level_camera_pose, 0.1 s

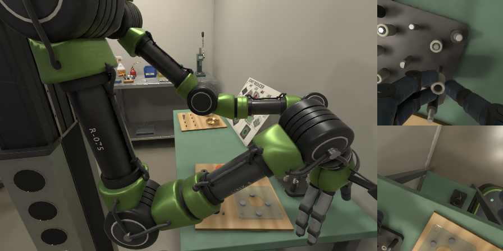R 279 344 306, 17 98 0, -84 15 -51, 126, tips 0 -75 146, 12 74 147, -12 74 147. L 399 441 548, -1 100 5, 26 5 -96, 6, tips 0 13 145, 12 -10 147, -12 -10 146. Base. Camera 515, -1 41 91, 100 3 0
R570586326517598500416515449126t500500500i500500500m500500500 L600610387499600505526505404006t500500500i500500500m500500500 B500500500

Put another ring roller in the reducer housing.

L600611387500600505526505404000t500494498i500505498m500504499
